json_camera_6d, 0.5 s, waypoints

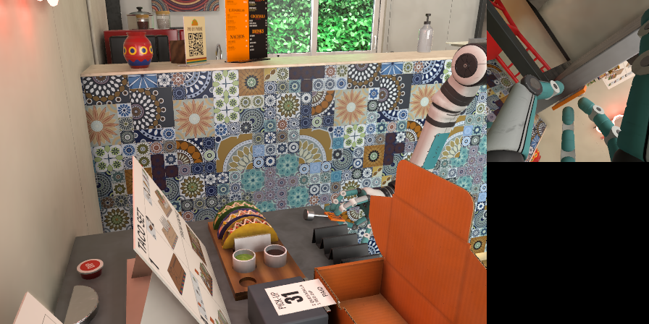R 279 158 1198, -93 33 -15, -25 -89 -37, 30, tips 0 -23 147, 113 -36 129, 14 19 147, -13 19 147, -112 -36 129. Base. Camera 1360, -2 -95 -32
{"arm": {"position": [0.279, 0.158, 1.198], "rotation": [0.255, 0.306, -0.917, -0.254, -0.894, -0.369], "gripper": 0.030, "thumb": [0.000, -0.023, 0.147], "index": [0.113, -0.036, 0.129], "middle": [0.014, 0.019, 0.147], "ring": [-0.013, 0.019, 0.147], "little": [-0.112, -0.036, 0.129]}, "base": [0.000, 0.000, 0.000]}

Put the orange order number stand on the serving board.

{"arm": {"position": [0.279, 0.157, 1.198], "rotation": [0.254, 0.306, -0.918, -0.254, -0.894, -0.368], "gripper": 0.016, "thumb": [0.000, -0.016, 0.147], "index": [0.113, -0.036, 0.129], "middle": [0.009, 0.012, 0.147], "ring": [-0.009, 0.012, 0.147], "little": [-0.112, -0.037, 0.130]}, "base": [0.000, 0.000, 0.000]}
